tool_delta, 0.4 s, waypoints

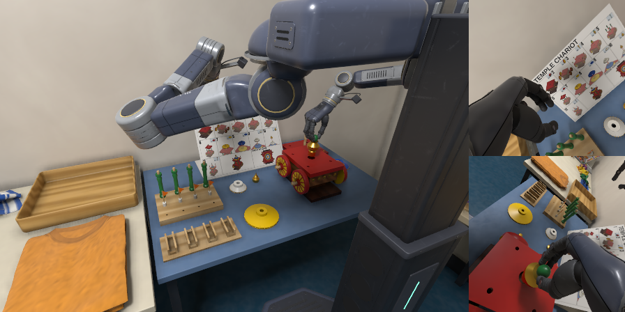R 320 443 926, 0 100 0, -93 0 -36, 16, tips 15 29 124, 24 60 125, 7 61 126, -10 43 56, -22 42 51. L -78 302 883, 0 100 0, 19 0 -98, 24, tips 15 -27 125, 24 -66 125, 6 -66 125, -10 -41 66, -21 -39 60. Base. Camera 625, -1 49 87, 100 2 0

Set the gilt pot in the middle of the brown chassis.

R500500503500500500485t501523492i498490496m499488495r500500500l501499500 L500500500500500500501t500501500m500500500l500500500 B500500500
